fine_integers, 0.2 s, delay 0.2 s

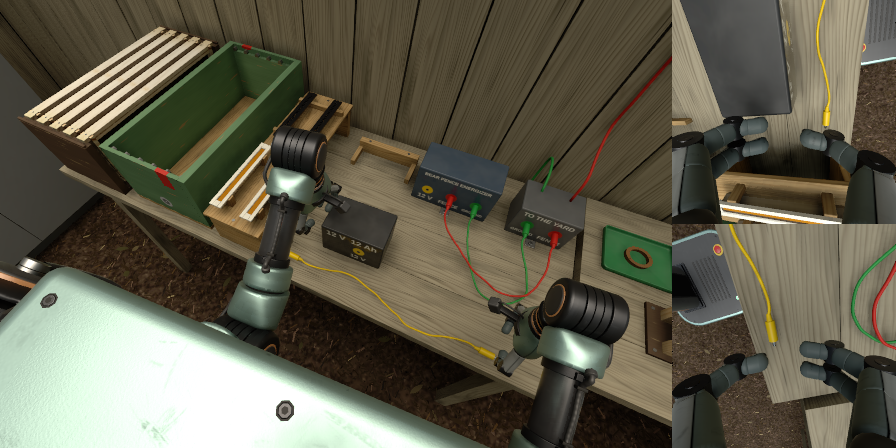R 369 -228 58, 4 0 -100, 97 -22 4, 30, tips 0 -24 129, 12 23 130, -12 24 130. L 474 209 125, 18 -1 -98, -96 24 -17, 30, tips 0 24 129, 12 -23 131, -12 -23 130. Base. Camera 115 27 713, 51 20 -84, 36 -93 0
36950,-22769,5838,24393,19411,443,3025,0,-2413,12941,1151,2292,13024,-1152,2351,13031,47418,20879,12454,-18483,23618,-1720,3041,0,2443,12939,1151,-2334,13066,-1152,-2281,13040,0,0,0

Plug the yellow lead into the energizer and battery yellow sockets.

37045,-22905,5768,24409,19426,430,3018,0,-2466,12934,1152,2306,13006,-1152,2336,13020,47519,20845,12474,-18484,23623,-1687,3069,0,2437,12941,1151,-2356,13047,-1152,-2316,13012,-4313,-1381,1109
